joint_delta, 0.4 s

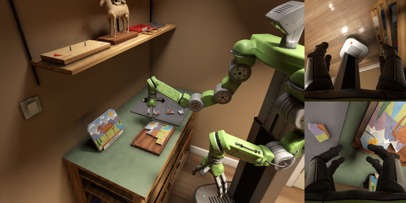R joints 28 19 26 68 125 143 17, 534 -429 882, 6 0 -100, 18 98 1, 59, tips 19 -37 147, 18 38 146, -18 37 146, -18 -37 146. L joints -4 -47 75 90 108 161 -129, 356 181 908, 0 0 -100, 49 -87 0, 126, tips 18 74 147, 18 -74 147, -18 -74 147, -18 74 147. Torso joints 711. Base. Camera 714 683 1680, -14 -84 -52, -99 16 1

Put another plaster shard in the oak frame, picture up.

R602515512444539459247500t500500500i500500500m500500500r500500500 L500501500499500500500500 B500500500
